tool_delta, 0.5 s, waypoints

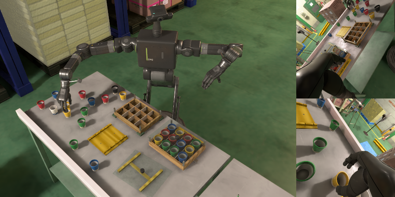R -598 1319 1425, 0 100 -1, -21 -1 -98, 56, tips 15 11 125, 24 83 125, 6 83 126, -10 41 66, -21 39 59. L 357 1147 1415, 1 100 0, 94 0 33, 96, tips 15 12 123, 21 -106 124, 4 -106 125, -13 -107 122, -28 -104 102. Base. Camera 2265, -3 66 75, 100 4 0

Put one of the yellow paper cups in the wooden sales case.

R480504504500500505501t500500500i500500500m500500500r500500499l500500499 L500500500500500500500 B500500500
